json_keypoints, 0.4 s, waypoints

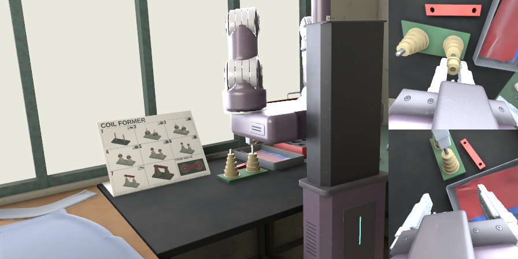R 338 -165 148, 6 68 -73, 99 -11 -2, 93. L 347 -20 144, 0 -1 -100, 8 -100 1, 25. Base. Camera -832 747 460, 90 -39 -18, -41 -91 -7
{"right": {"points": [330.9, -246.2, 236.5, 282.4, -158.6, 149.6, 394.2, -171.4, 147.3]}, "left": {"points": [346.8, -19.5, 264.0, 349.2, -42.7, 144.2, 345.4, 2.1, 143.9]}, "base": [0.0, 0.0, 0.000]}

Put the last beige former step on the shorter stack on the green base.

{"right": {"points": [330.9, -245.7, 237.0, 282.5, -158.8, 149.5, 394.2, -171.5, 147.3]}, "left": {"points": [347.3, -19.6, 258.0, 348.2, -30.8, 138.1, 346.5, -10.8, 137.9]}, "base": [0.4, -0.2, 0.000]}
